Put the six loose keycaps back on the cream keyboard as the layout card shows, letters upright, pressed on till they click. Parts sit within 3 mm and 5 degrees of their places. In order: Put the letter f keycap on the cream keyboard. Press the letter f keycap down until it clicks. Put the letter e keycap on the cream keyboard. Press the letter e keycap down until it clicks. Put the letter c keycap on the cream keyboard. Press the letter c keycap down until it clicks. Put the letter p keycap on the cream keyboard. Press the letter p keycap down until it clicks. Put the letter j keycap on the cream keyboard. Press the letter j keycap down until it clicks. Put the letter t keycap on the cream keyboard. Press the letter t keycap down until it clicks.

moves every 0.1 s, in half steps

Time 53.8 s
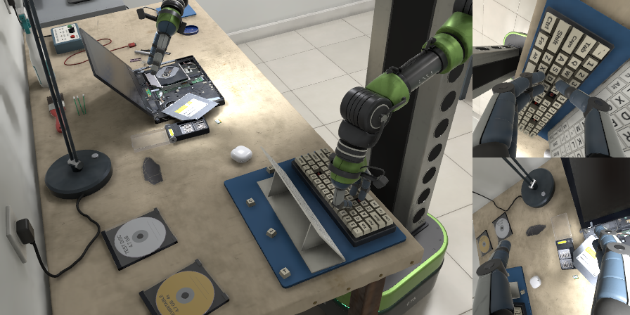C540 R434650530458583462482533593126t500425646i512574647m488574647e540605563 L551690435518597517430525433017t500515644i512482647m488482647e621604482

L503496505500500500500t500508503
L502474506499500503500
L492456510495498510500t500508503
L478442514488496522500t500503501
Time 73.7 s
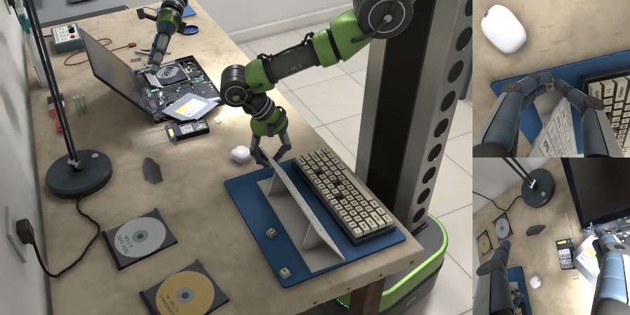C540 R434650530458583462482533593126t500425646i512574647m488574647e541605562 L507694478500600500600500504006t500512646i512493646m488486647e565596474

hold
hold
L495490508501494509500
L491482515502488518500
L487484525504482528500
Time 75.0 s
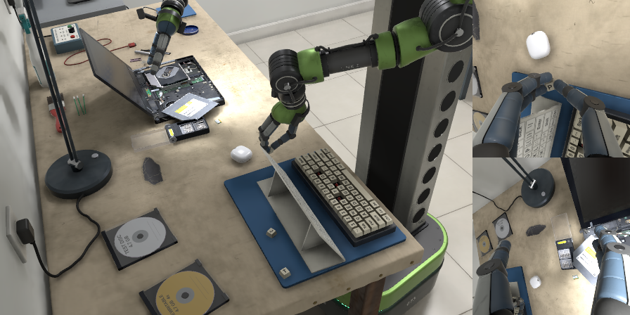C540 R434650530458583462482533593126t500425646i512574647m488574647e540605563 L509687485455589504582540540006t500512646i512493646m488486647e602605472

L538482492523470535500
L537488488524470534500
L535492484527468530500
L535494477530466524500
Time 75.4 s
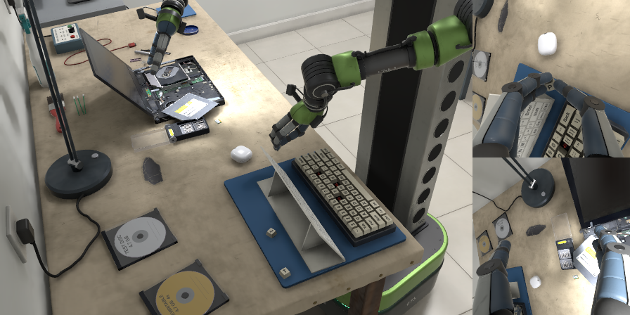C540 R434650530458583462482533593126t500425646i512574647m488574647e540605563 L514685484438578505565548559006t500512646i512493646m488486647e619604473

L536494472531464515500
L537492469530464502500
L537492469530464490500
L534492471526464481500
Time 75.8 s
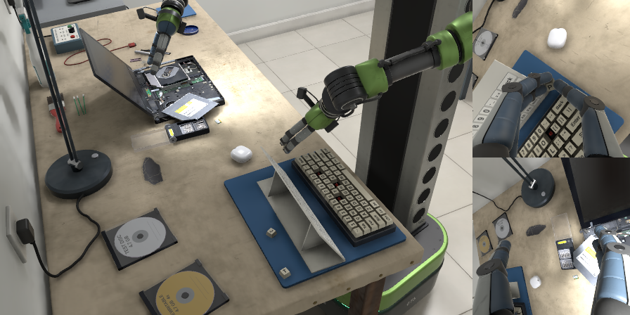C540 R434649530458583462482533593126t500425646i512574647m488574647e540605563 L520683479434575505549538578006t500512646i512493646m488486647e627603476

L531492470523466473500
L528492473519468466500
L526494474517470463500
L523496476513470461500
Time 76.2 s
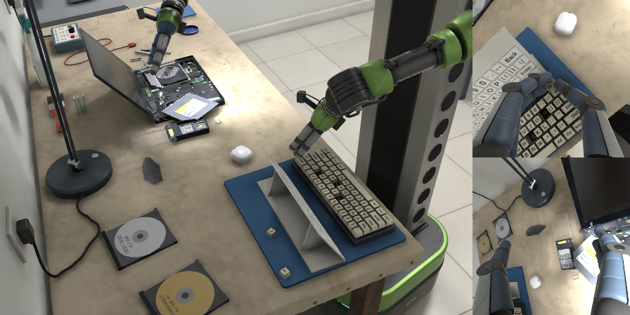C540 R434650530458583462482533593126t500425646i512574647m488574647e540605563 L525683474447584504538520590006t500512646i512493646m488486647e626603478

L523496476513470461500
L523496476510470460500
L523496476509470459500
L521498477507468460500
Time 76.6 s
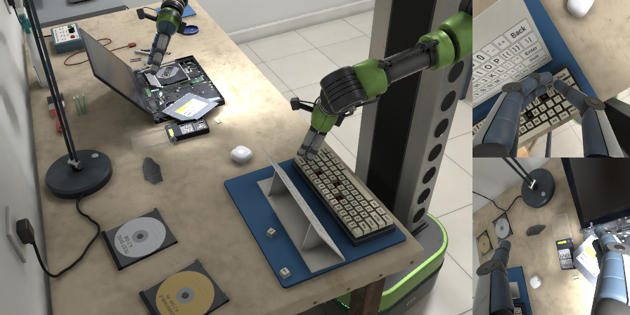C540 R434650530458583462482533593126t500425646i512574647m488574647e540605563 L529682470466594502525507597006t500512646i512493646m488486647e622604477

L521500477504468459500
L521502477503468460500
L521506477501470461500
L517516482498476468500
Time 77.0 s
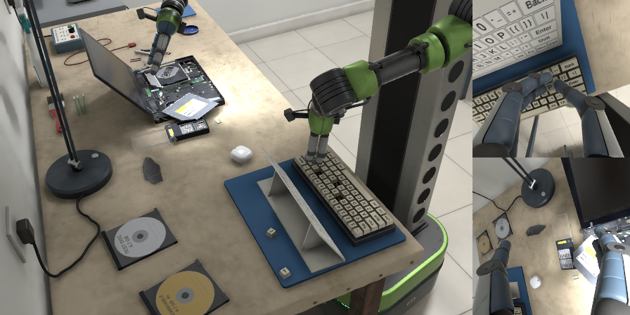C540 R434650530458583462482533593126t500425646i512574647m488574647e540605563 L532683467486599501510501600006t500512646i512493646m488486647e616605476

L515524486498482475500
L509522492
hold
hold
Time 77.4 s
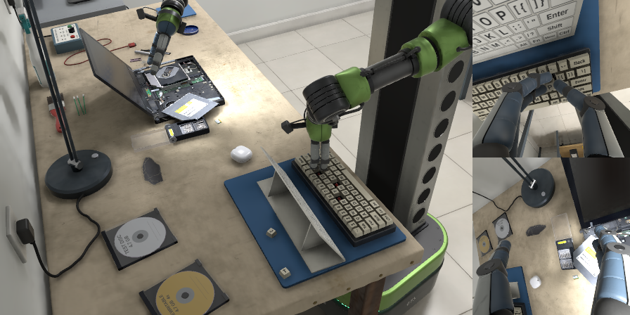C540 R434650530458583462482533593126t500425646i512574647m488574647e540605563 L535686464499600500500500600006t500512646i512493646m488486647e613605475

hold
hold
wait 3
L501508502500498500500
L499518503502498499500
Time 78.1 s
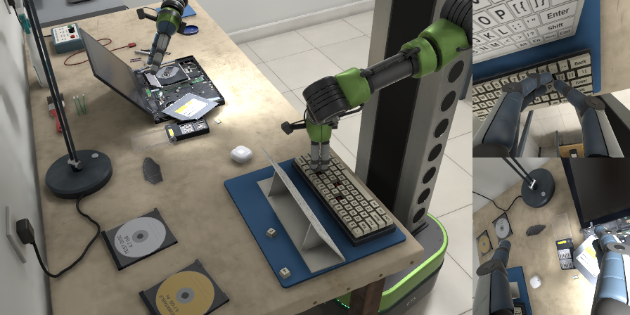C540 R434650530458583462482533593126t500425646i512574647m488574647e540605563 L535687464500600500499500600006t500512646i512493646m488486647e613605475

L500522504
L501518502
hold
Lt500499500
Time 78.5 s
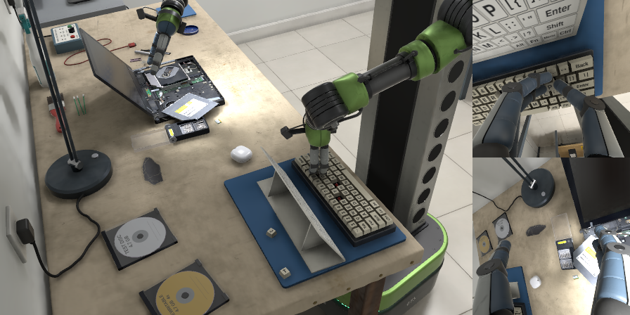C540 R434650530458583462482533593126t500425646i512574647m488574647e540605563 L534690465500600500499500600006t500512646i512493646m488486647e611605474

Lm500501500
Lt500501500i500499500m500499500
Lt500502500i500497500m500498500
Lt500504500i500496500m500496500
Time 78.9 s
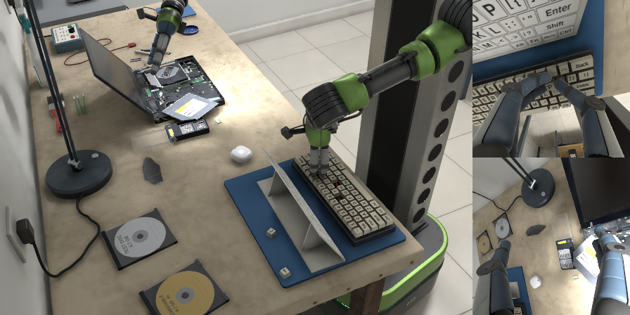C540 R434649530458583462482533593126t500425646i512574647m488574647e540605563 L534690465500600500499500600008t500513646i512492646m488485647e611605474

Lt500505500i500495500m500495500
Lt500505500i500491500m500496500
Lm500499500
hold
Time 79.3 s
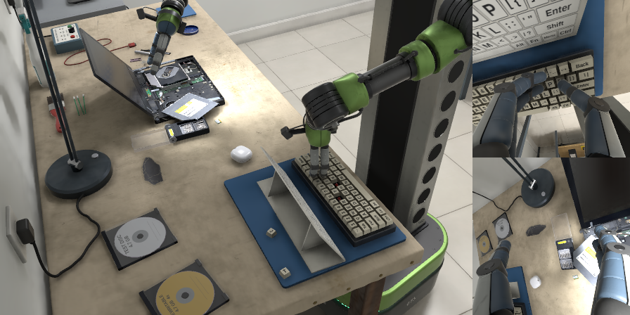C540 R434650530458583462482533593126t500425646i512574647m488574647e540605563 L534690465500600500499500600019t500519646i512484646m488481647e611605474

hold
hold
hold
L506492494486500500500
L509484487469500501500
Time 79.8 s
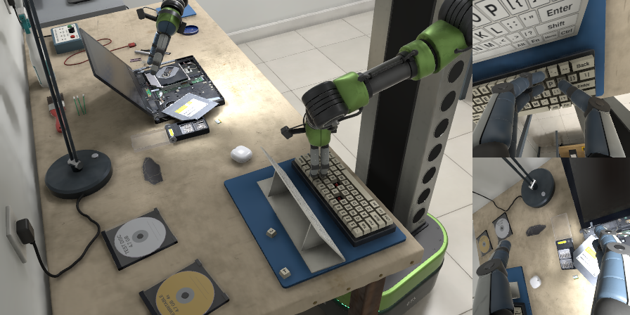C540 R434650530458583462482533593126t500425646i512574647m488574647e540605563 L535690464500600497499503600021t500519646i512482646m488482647e611605474

L511480484458500501500
L511484484458500501500
L509492487469500501500
L505500492
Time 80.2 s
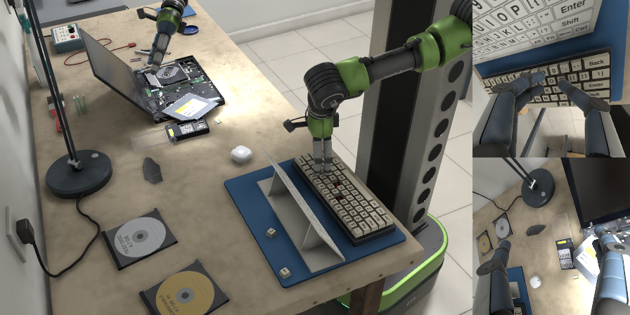C540 R434649530458583462482533593126t500425646i512574647m488574647e540605563 L536687461500597476499524597021t500519646i512482646m488482647e617605475

L502506496493500500500
L502512499
L502518499
L503522501
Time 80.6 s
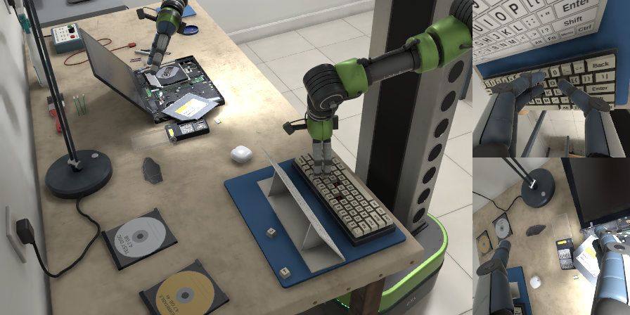C540 R434650530458583462482533593126t500425646i512574647m488574647e540605563 L536689461500597474499526597020t500518645i512482646m488482647e617605474

L504518500
hold
hold
Lt500505502
hold
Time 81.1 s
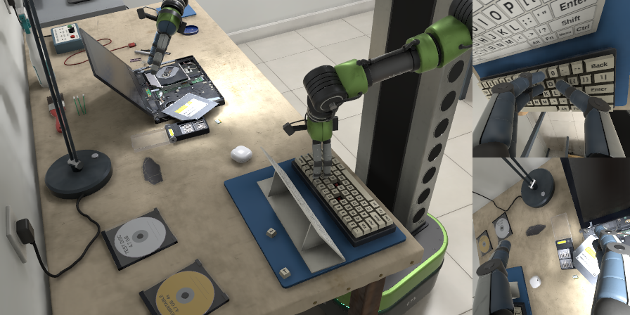C540 R434650530458583462482533593126t500425646i512574647m488574647e540605563 L536690461500597474499526597017t500516644i512482646m488482647e616605474

Lt500506502
L504498495498500501500t500507503
L503474493498500504500
L499454484497500514500t500507503
L494440473496500527500t500503501
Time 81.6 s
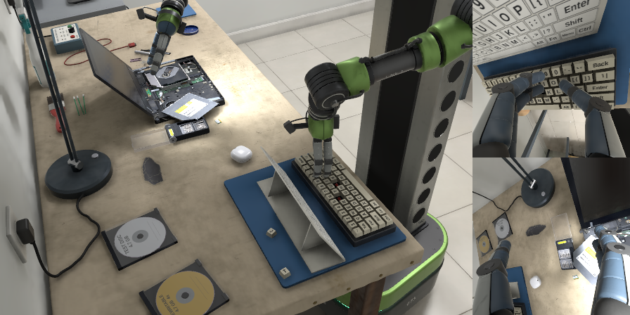C540 R434650530458583462482533593126t500425646i512574647m488574647e540605563 L536687460498597474499526597023t500522647i512482646m488482647e618605475

L491442463496500538500t500498499
L489450457497500547500t500497499
L487458454497498550500t500497499
L485464450496498553500
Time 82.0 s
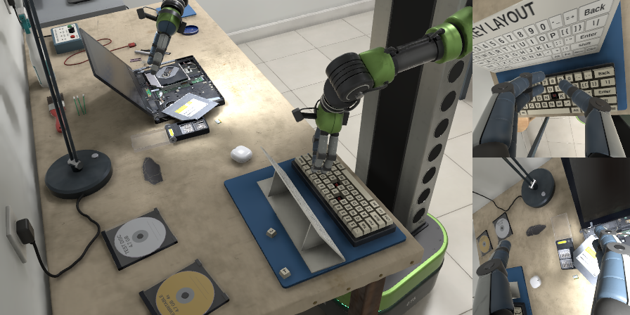C540 R434649530458583462482533593126t500425646i512574647m488574647e540605562 L533678453475593473492526596022t500520646i512482646m488482647e628602480

L482464450495498551500
L481464448496498553500
L474460445498498552500
L464458440499496550500
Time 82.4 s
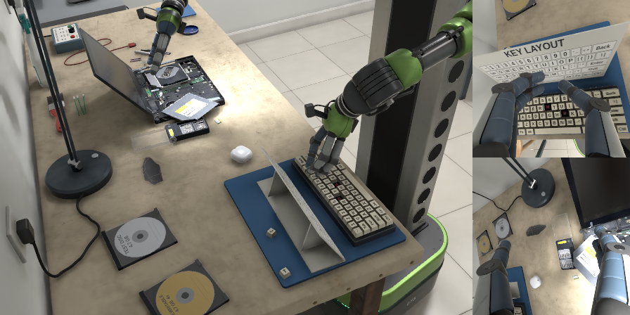C540 R434649530458583462482533593126t500425646i512574647m488574647e540605563 L529672445450581471483524596021t500520646i512482646m488482647e631601488

L447452437505492537500
L432448435513488516500
L423454440521486491500
L424470449526488474500
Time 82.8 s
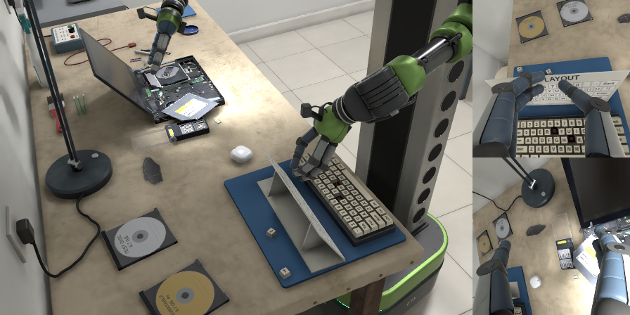C540 R434649530458583462482533593126t500425646i512574647m488574647e540605563 L519664434441576472475516596021t500520646i512482646m488482647e623603485

L433492460527488464500
L441508467525490458500
L450524470524490456500
L457538473524488456500
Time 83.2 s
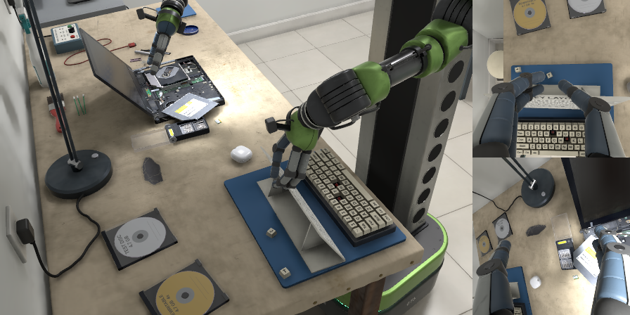C540 R434650530458583462482533593126t500425646i512574647m488574647e540605563 L509665428461590481472508596021t500520646i512482646m488482647e605605472

L463556476524488456500
L471574478524488456500
L480590480522488457500
L489600483521488463500
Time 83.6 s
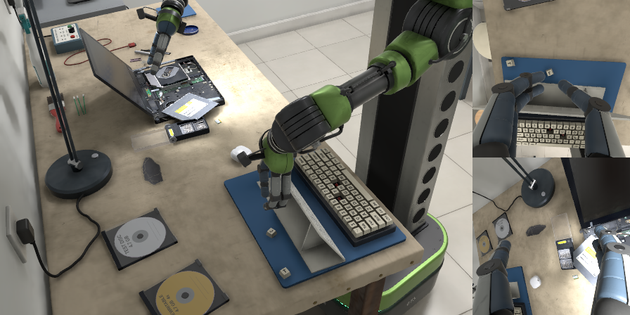C540 R434650530458583462482533593126t500425646i512574647m488574647e541605563 L503677424486599492466502594021t500520646i512482646m488482647e587602459

L497598488515490471500
L502584492510492482500
L505560497505496490500
L504534500
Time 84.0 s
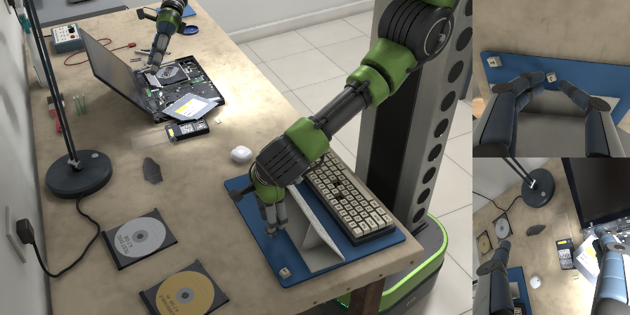C540 R434650530458583462482533593126t500425646i512574647m488574647e541605563 L503691423499600499462500593021t500520646i512482646m488482647e574597450

hold
hold
hold
hold
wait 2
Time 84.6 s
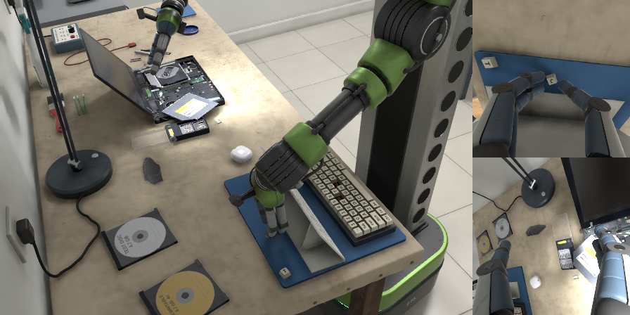C540 R434650530458583462482533593126t500425646i512574647m488574647e541605563 L503694423500600500462500592021t500520646i512482646m488482647e572596449

hold
L501510502500504500500
L499522503500506500500
L499528503
L499522503
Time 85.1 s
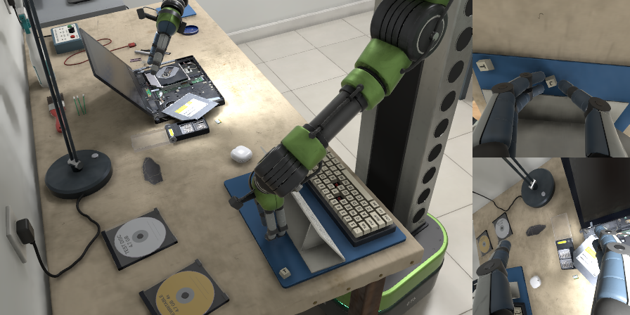C540 R434649530458583462482533593126t500425646i512574647m488574647e541605563 L503696423500600500464500593021t500520646i512482646m488482647e570594448

L501514502
hold
L503500501
Lt500495500i500504501m500505500
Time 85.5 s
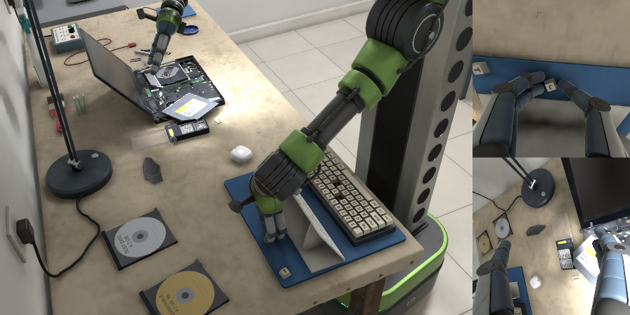C540 R434650530458583462482533593126t500425646i512574647m488574647e541605563 L503698423500600500464500593021t500520646i512482646m488482647e568593447

Lt500494500m500506500
Lt500494500i500505500m500506500
Lt500494500i500506500m500506500
Lt500494500i500506500m500506500
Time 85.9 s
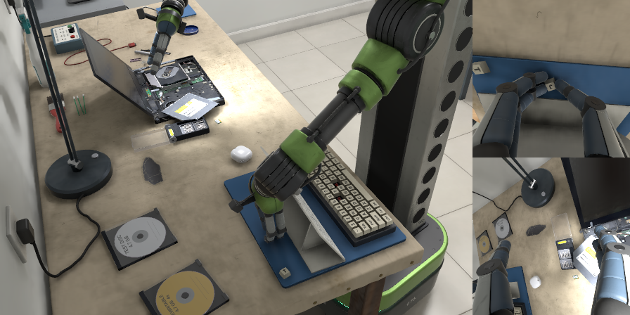C540 R434650530458583462482533593126t500425646i512574647m488574647e541605563 L503698423500600500464500593010t500514646i512487647m488487647e568593447

Lt500500499i500506499m500501499
Li500506499
Lt500495498i500502499m500505498
hold
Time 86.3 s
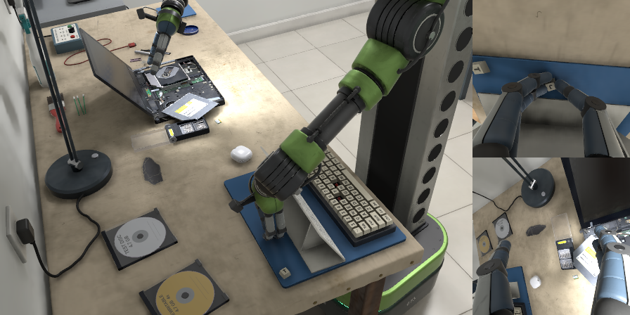C540 R434650530458583462482533593126t500425646i512574647m488574647e541605563 L503698423500600500464500593006t500513645i512493646m488487647e568593447

L503492501
L503484501
L503474501
L500468500m500506498
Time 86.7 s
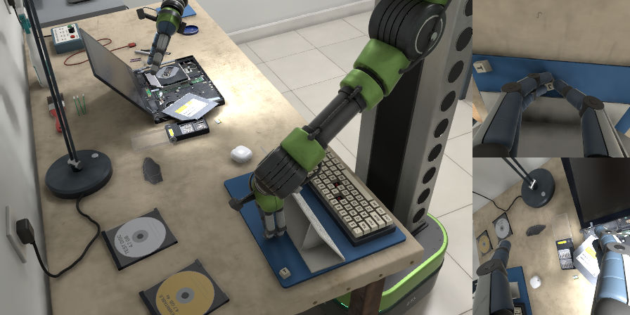C540 R434650530458583462482533593126t500425646i512574647m488574647e541605563 L503696423500600500464500593005t500511646i512492646m488487648e570595448

L501474502
hold
hold
hold
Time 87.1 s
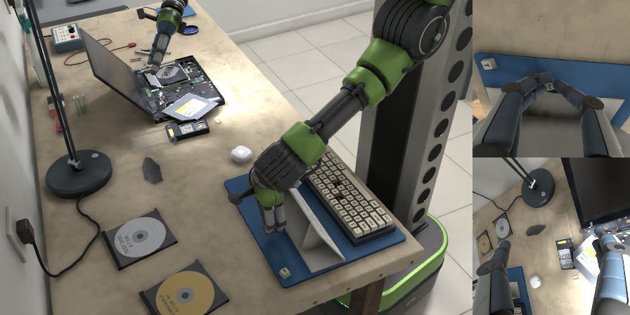C540 R434650530458583462482533593126t500425646i512574647m488574647e541605563 L503693423500600500464500593005t500511646i512492646m488487648e572596449

hold
L503474501499504506500
L504450502497508509500
L507428507491514520500
L509420513487520528500
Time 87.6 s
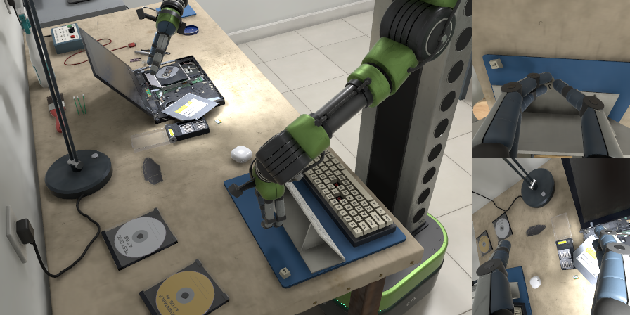C540 R434650530458583462482533593126t500425646i512574647m488574647e541605563 L503687423496600498468500595005t500511646i512492646m488487648e577599453

L512420518483526532500
L512424518480528535500
L516430521478528536500
L520436520478528536500
